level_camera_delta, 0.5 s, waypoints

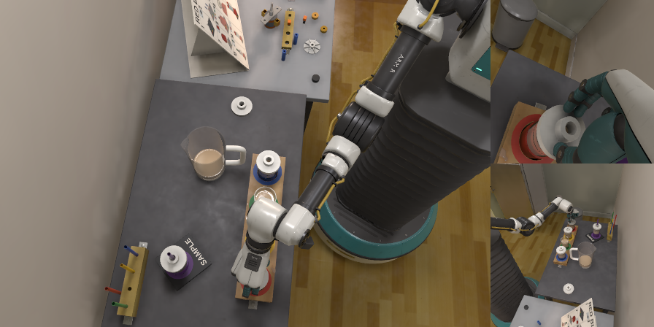R 27 1147 134, 1 100 0, -34 0 -94, 38, tips 15 20 124, 24 73 125, 7 75 125, -10 40 65, -21 40 59. Base. Camera 1275, 0 93 36, 100 0 0

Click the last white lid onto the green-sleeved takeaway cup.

R499466500500500500506t500497500i500504500m499501500r500500500l500499501 B500500500
